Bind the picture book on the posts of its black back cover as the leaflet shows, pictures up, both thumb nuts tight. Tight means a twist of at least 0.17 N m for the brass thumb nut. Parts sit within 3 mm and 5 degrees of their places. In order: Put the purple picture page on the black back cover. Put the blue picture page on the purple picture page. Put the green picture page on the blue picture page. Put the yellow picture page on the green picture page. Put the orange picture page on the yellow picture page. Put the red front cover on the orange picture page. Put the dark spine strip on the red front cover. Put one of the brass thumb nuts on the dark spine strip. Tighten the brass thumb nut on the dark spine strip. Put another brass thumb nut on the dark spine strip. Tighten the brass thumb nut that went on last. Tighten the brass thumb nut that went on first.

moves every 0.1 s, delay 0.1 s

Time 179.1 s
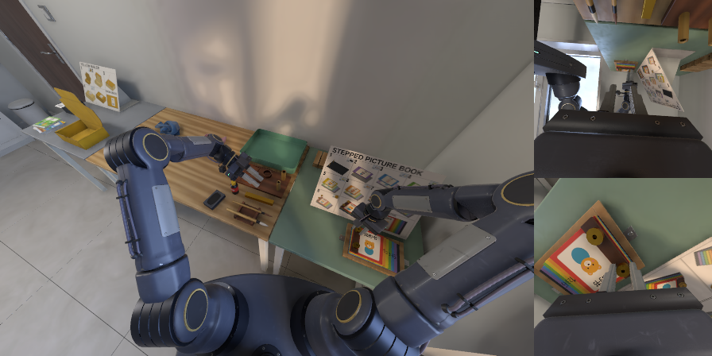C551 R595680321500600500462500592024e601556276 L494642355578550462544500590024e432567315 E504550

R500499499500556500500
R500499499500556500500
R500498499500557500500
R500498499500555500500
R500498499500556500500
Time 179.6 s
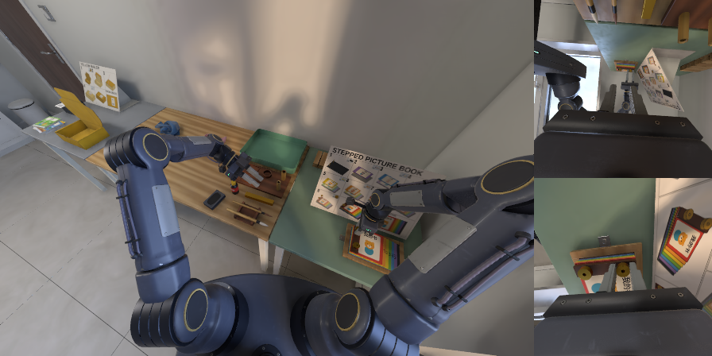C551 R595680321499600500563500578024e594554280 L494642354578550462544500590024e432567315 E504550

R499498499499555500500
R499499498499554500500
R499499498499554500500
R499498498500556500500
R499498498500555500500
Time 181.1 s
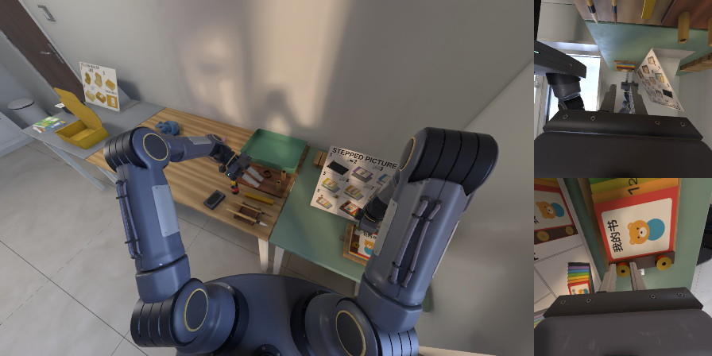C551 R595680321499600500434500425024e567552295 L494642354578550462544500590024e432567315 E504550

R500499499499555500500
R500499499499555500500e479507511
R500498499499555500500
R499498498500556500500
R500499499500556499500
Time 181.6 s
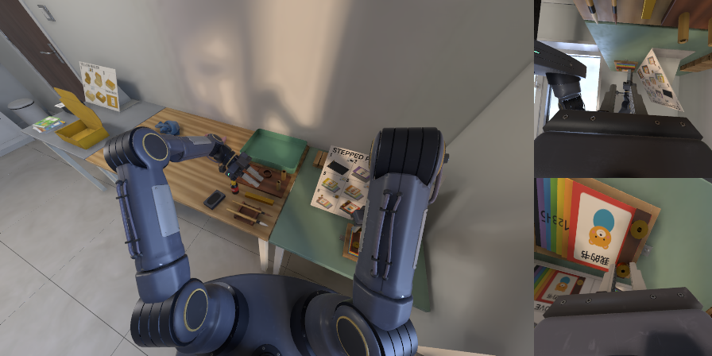C551 R595679321499600500402499521024e555556301 L494642354578550462544500590024e432567315 E504550

R500499499499551500510
R500498499500531500508
R500498499500511500500
hold
R500499499
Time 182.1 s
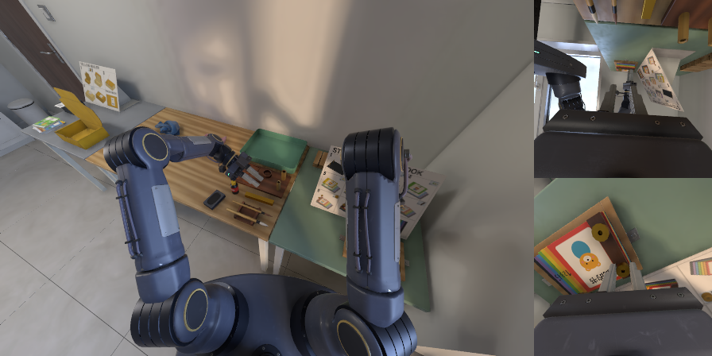C551 R595679321499600500432499573032e549559304 L494642354578550462544500590024e432567315 E504550

hold
hold
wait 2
R500499499500476499500
R500499499500453499500
R500500499500446500500
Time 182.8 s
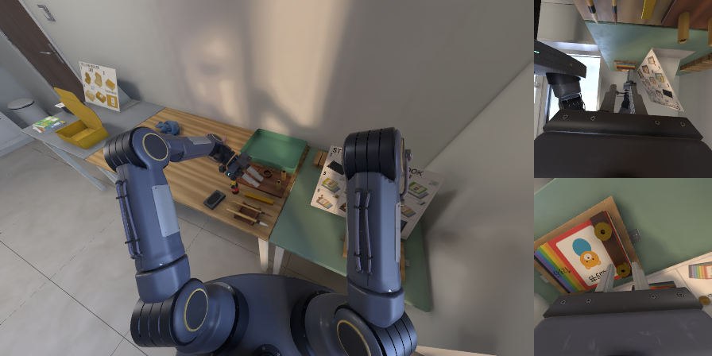C551 R595679321500600500415500553032e553557302 L494642354578550462544500590024e432567315 E504550

R500500499500445500500
R500499499500445500500
R500499499500444500500
R500499499500446500500
R500499499500445500500
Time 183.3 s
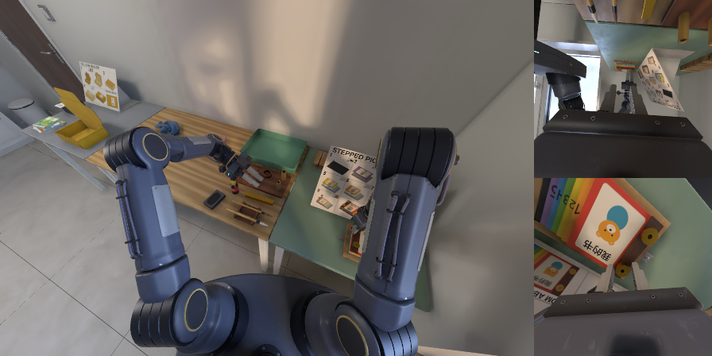C551 R595679321500600500412500452032e565553296 L494642354578550462544500590024e432567315 E504550

R500500499500445500500
R500500499500445500500
R500499499500445500500
R500499500500445500500
R500499500499445500500
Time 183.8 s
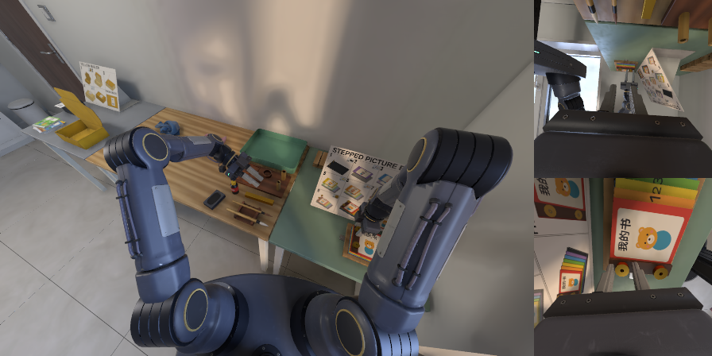C551 R595679321501600500498500400032e575551291 L494642354578550462544500590024e432567315 E504550

R500499499499445500500
R500500499500445501500
R500500499500444501500
R500499499500444500500
R499499499500444500500
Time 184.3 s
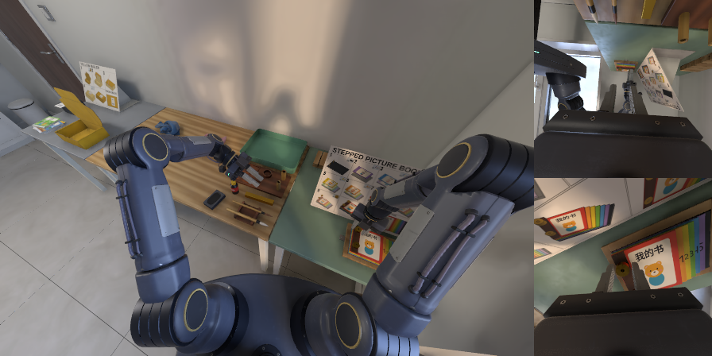C551 R595679321500600500587500451032e585551285 L494642355578550462544500590024e432567315 E504550

R499499499500445500500
R500500499500444500500
R500500499500445500500
R500499499500445500500
R500499499500444500500
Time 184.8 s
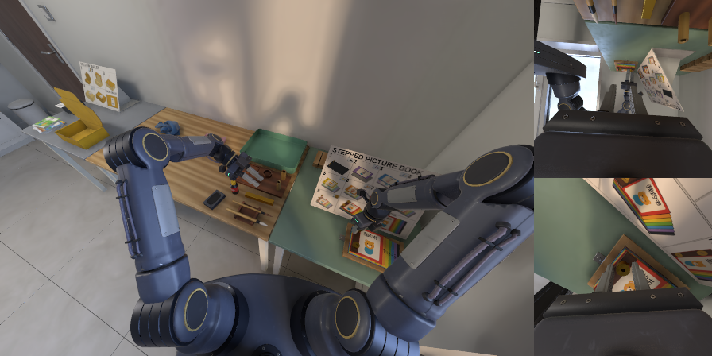C551 R595679321500600500586500552032e593553281 L494642355578550462544500590024e432567315 E504550

R500500499500445500500
R499500499500446500500
R499499499500445500500
R500499499500444500500
R500499499500444500500
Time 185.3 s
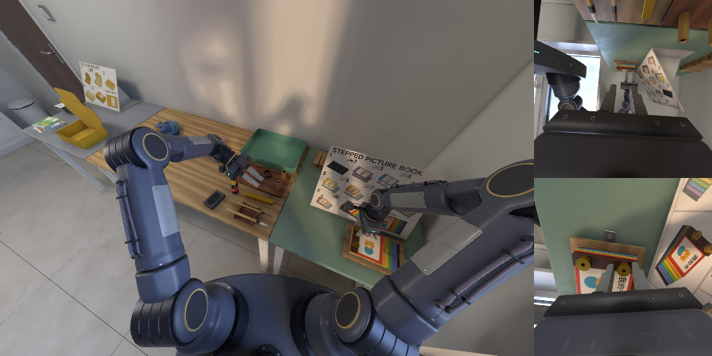C551 R595679321500600500497500600032e600556277 L494642355578550462544500590024e432567315 E504550

R499500499500444500500
R499500499500444500500
R500500499500444500500
R500499500500449500469
R500499499500469500500
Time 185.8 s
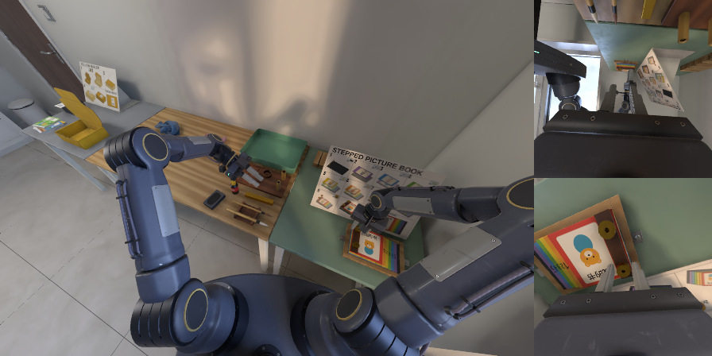C551 R595680321501600500411501545032e607560273 L494642355578550462544500590024e432567315 E504550

hold
hold
R500499499500500500500
hold
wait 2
R499499499500524500500
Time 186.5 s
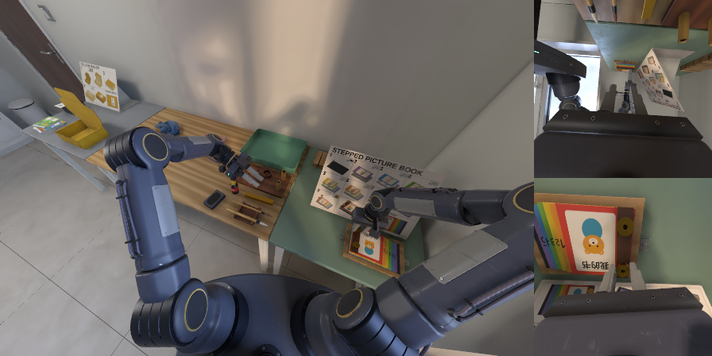C551 R595680321500600500404500529024e607560273 L494642355578550462544500590024e432567315 E504550

R499499499500548500500
R500499499500555500500
R500499499500554500500
R500499499500556500500
R500499499500556500500
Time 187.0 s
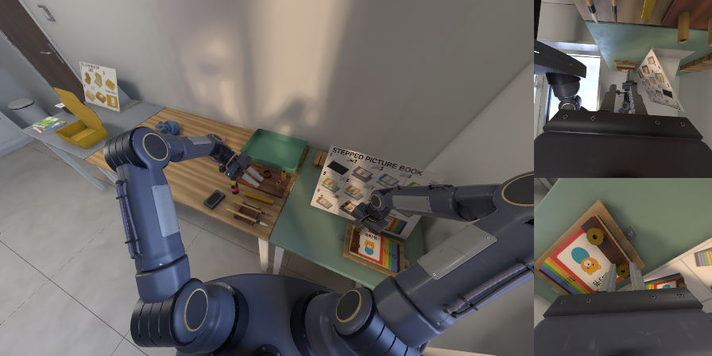C551 R595680321500600500461500592024e601557276 L494642355578550462544500590024e432567315 E504550

R500499499500556500500
R500499499500556500500
R500499498500555500500
R500499498500556500500
R500499498500555499500
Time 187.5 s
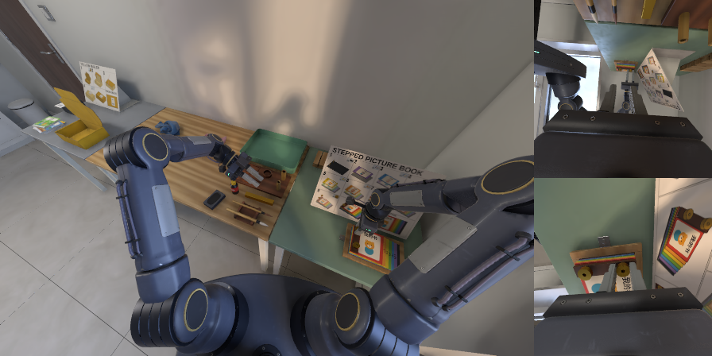C551 R595680321499600500562500579024e595554280 L494642354578550462544500590024e432567315 E504550

R500499498500556499500
R500499498500555500500
R499499498500556500500
R499499498499556500500
R499499498499556500500
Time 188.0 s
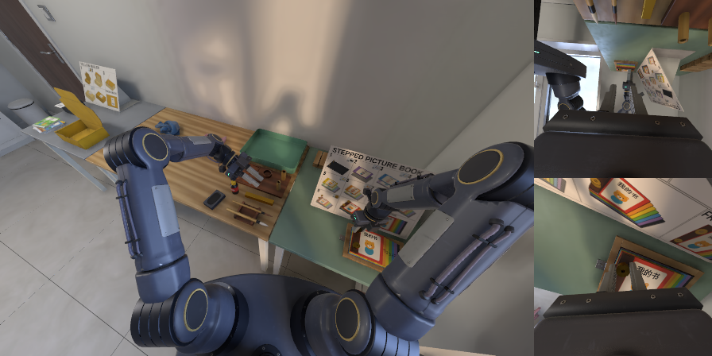C551 R595680321500600501599500484024e586552285 L494642354578550462544500590024e432567315 E504550

R499499498500555500500
R499499498500555500500
R499499498500555500500
R498499498500555500500
R498499499500555500500
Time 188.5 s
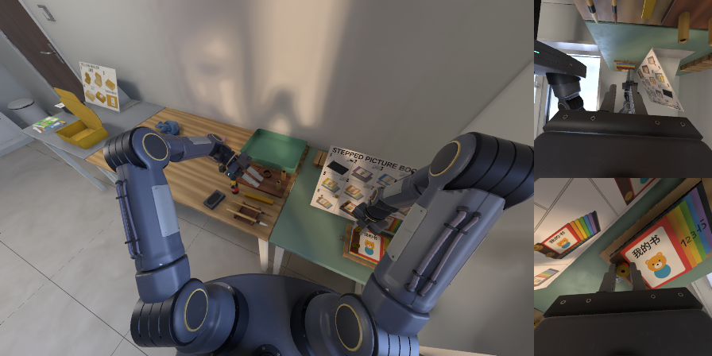C551 R596680321500600500533500406024e577551290 L494642354578550462544500590024e432567315 E504550

R498499499499555501500
R499499499500555501500
R499499499500554500500
R499499499500555500500
R499499499500555500500
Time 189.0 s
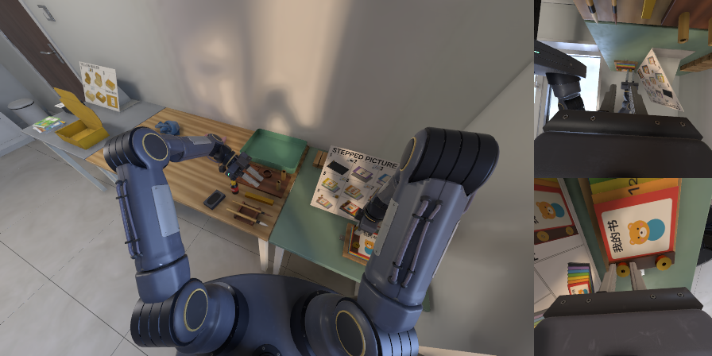C551 R595680321500600500434500425024e567552295 L494642354578550462544500590024e432567315 E504550

R500499499500556500500
R500499499500556500500
R500499499499556500500e478508512
R500499499499555500500
R500499499500555500500
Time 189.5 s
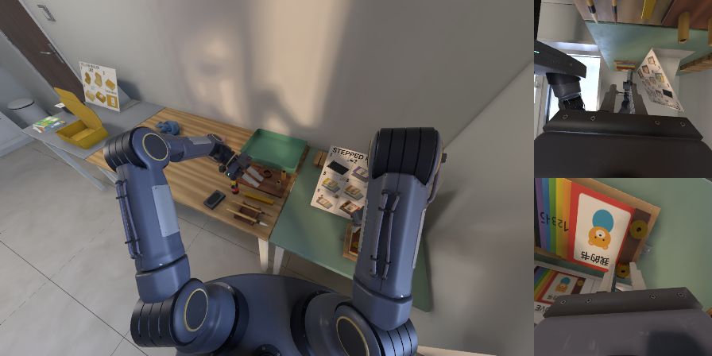C551 R595680321500600500402500522023e555557302 L494642354578550462544500590024e432567315 E504550

R500499499500551500510
R500499499500532500508
R500499499500511500500
hold
hold
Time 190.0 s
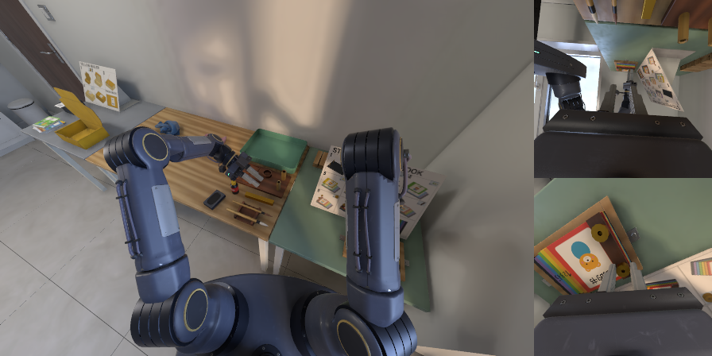C551 R595680321500600500432500574034e549560305 L494642354578550462544500590024e432567315 E504550

R500499499
hold
hold
R500500499500476500500
R500500499500452499500
R500499499500444499500
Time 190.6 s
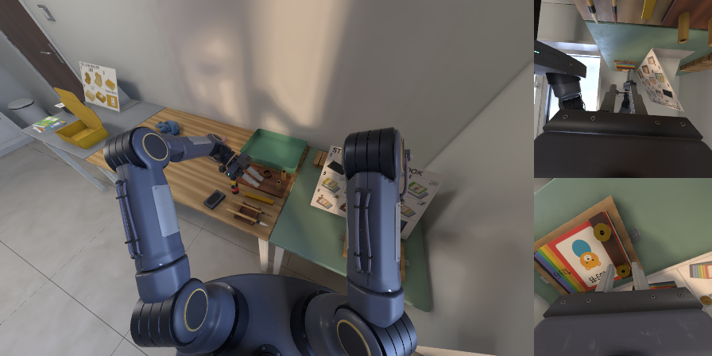C551 R595680321500600500416500554031e553557303 L494642354578550462544500590024e432567315 E504550

R500499498500445500500
R500499499500444500500
R500499500500444500500
R500499499500444500500
R500499499500446500500
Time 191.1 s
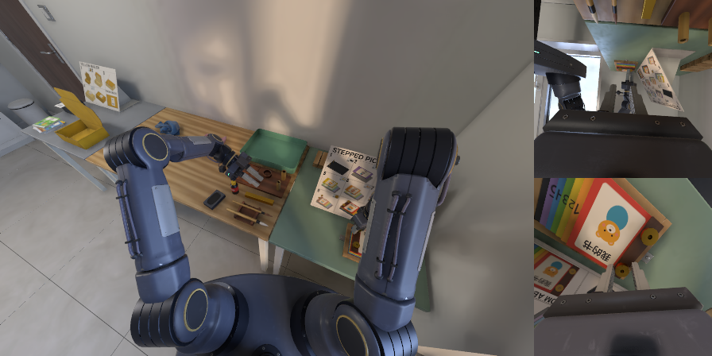C551 R595680321501600500412500452031e565553296 L494642354578550462544500590024e432567315 E504550

R500499499499445500500
R500499499499444500500
R500500499500444500500
R500500499500445501500
R500499499500444501500
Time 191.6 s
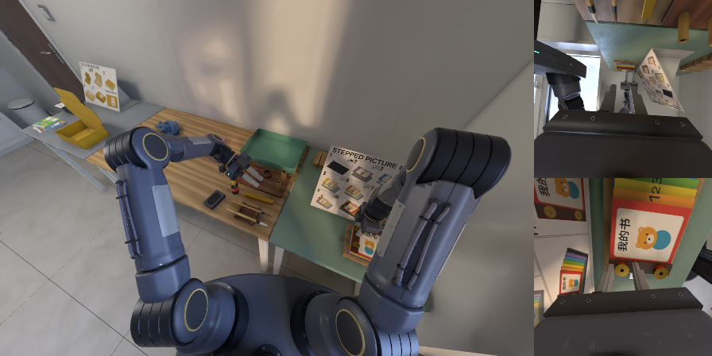C551 R595680321501600500499500400031e576551291 L494642354578550462544500590024e432567315 E504550

R500499499500445500500
R499499499500446500500
R499499499500445500500
R500499499500445500500
R500500499500445500500
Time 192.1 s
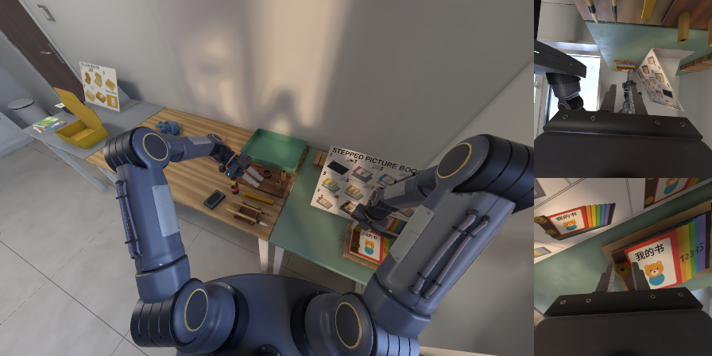C551 R595680321500600500587500451031e585552285 L494642355578550462544500590024e432567315 E504550

R500500500500445500500
R500499499500445500500
R500499499500446500500
R499499499500446500500
R499499499500446500500
